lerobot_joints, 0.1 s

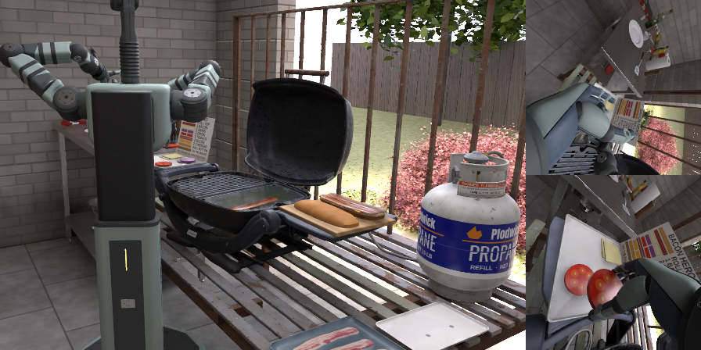R joints 116 15 58 104 59 19 -1, 539 -70 362, 0 0 -100, 100 -4 0, 73, tips 12 -4 105, 18 82 106, 3 81 105, -10 77 102. L joints 148 55 75 139 60 12 113, 467 119 658, 68 -73 1, -48 -43 77, 39, tips 12 -4 104, 13 -74 105, 6 -37 62, -8 -34 55. Torso joints 780. Base. Camera -1719 -311 772, 97 -8 -24, -8 -100 2
{"right_j1.pos": 115.7, "right_j2.pos": 15.2, "right_j3.pos": 57.6, "right_j4.pos": 103.5, "right_j5.pos": 59.3, "right_j6.pos": 18.7, "right_j7.pos": -1.4, "right_grip.pos": 91, "right_thumb_x.pos": 12.5, "right_thumb_y.pos": -4.0, "right_thumb_z.pos": 105.0, "right_index_x.pos": 17.6, "right_index_y.pos": 82.2, "right_index_z.pos": 106.2, "right_middle_x.pos": 3.1, "right_middle_y.pos": 81.2, "right_middle_z.pos": 105.1, "right_ring_x.pos": -10.4, "right_ring_y.pos": 77.4, "right_ring_z.pos": 101.8, "left_j1.pos": 148.1, "left_j2.pos": 54.6, "left_j3.pos": 75.2, "left_j4.pos": 139.4, "left_j5.pos": 60.5, "left_j6.pos": 11.8, "left_j7.pos": 113.2, "left_grip.pos": 49, "left_thumb_x.pos": 12.4, "left_thumb_y.pos": -3.7, "left_thumb_z.pos": 104.5, "left_index_x.pos": 12.7, "left_index_y.pos": -74.4, "left_index_z.pos": 105.1, "left_middle_x.pos": 5.5, "left_middle_y.pos": -36.7, "left_middle_z.pos": 62.4, "left_ring_x.pos": -8.0, "left_ring_y.pos": -33.8, "left_ring_z.pos": 54.9, "t1.pos": 779.9, "forward.pos": 0.0, "left.pos": 0.0, "turn_left.pos": 0.0}

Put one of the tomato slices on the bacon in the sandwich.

{"right_j1.pos": 115.9, "right_j2.pos": 16.0, "right_j3.pos": 57.6, "right_j4.pos": 104.3, "right_j5.pos": 59.1, "right_j6.pos": 19.0, "right_j7.pos": -1.4, "right_grip.pos": 73, "right_thumb_x.pos": 11.8, "right_thumb_y.pos": 0.2, "right_thumb_z.pos": 105.8, "right_index_x.pos": 17.7, "right_index_y.pos": 82.1, "right_index_z.pos": 106.3, "right_middle_x.pos": 3.2, "right_middle_y.pos": 78.8, "right_middle_z.pos": 105.1, "right_ring_x.pos": -10.3, "right_ring_y.pos": 75.9, "right_ring_z.pos": 101.8, "left_j1.pos": 148.5, "left_j2.pos": 53.6, "left_j3.pos": 75.4, "left_j4.pos": 139.6, "left_j5.pos": 60.8, "left_j6.pos": 11.9, "left_j7.pos": 114.4, "left_grip.pos": 49, "left_thumb_x.pos": 12.1, "left_thumb_y.pos": -3.5, "left_thumb_z.pos": 104.9, "left_index_x.pos": 12.6, "left_index_y.pos": -74.9, "left_index_z.pos": 104.7, "left_middle_x.pos": 5.5, "left_middle_y.pos": -36.7, "left_middle_z.pos": 61.7, "left_ring_x.pos": -8.0, "left_ring_y.pos": -33.8, "left_ring_z.pos": 55.0, "t1.pos": 779.8, "forward.pos": -7.6, "left.pos": -11.0, "turn_left.pos": -1.8}
